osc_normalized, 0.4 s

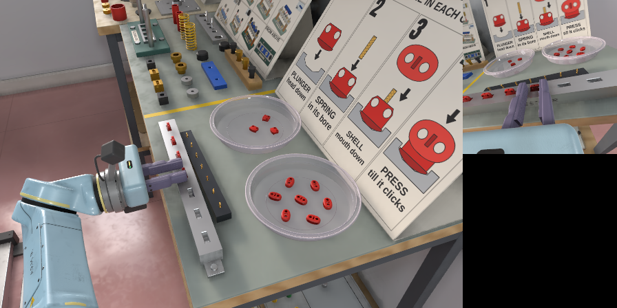R 541 69 34, 100 1 0, 1 -100 -1, 20. Base. Camera 499 -358 445, 22 72 -66, 95 -31 -2

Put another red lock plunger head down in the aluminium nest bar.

[0.039, 0.020, 0.097, -0.081, 0.256, -0.001, 0.34, 0.000, 0.000, 0.000]
